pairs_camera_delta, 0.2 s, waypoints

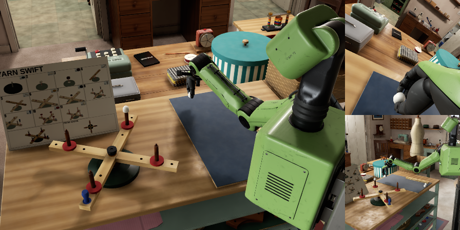R 81 -93 1564, 0 81 59, -8 -59 81, 15, tips 15 32 124, 24 64 125, 6 61 125, -10 42 56. Base. Camera 947, 1 -80 -60

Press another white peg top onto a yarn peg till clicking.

position x=-22 y=+0 z=-5 rotation rx=+1.1 ry=-3.9 rz=-2.4 grip=-14 thumb thumb_x=+1 thumb_y=+12 thumb_z=-3 index index_x=-1 index_y=-5 index_z=-2 middle middle_x=+0 middle_y=-5 middle_z=-2 ring ring_x=+0 ring_y=+0 ring_z=+0 | base forward=+0 left=+0 turn_left=+0.0
